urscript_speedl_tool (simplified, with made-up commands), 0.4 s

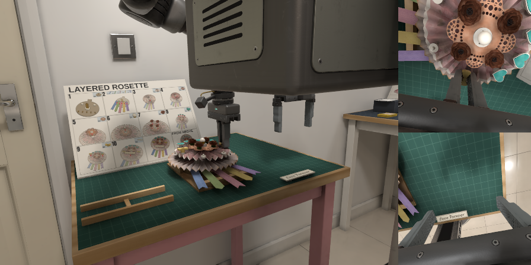R 268 156 716, 0 100 0, 89 0 45, 110. L 66 205 740, 0 100 0, -45 0 90, 13. Base. Camera 279, -1 22 97, 100 5 0

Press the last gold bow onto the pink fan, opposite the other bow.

right: speedl(in_tool([0.000, 0.000, 0.000, 0.00, 0.00, 0.00]), a=5)
right: rq_move(1)
left: speedl(in_tool([0.001, -0.002, -0.012, 0.00, 0.00, 0.00]), a=5)
left: rq_move(240)
set_base([0.000, 0.000, 0.000])
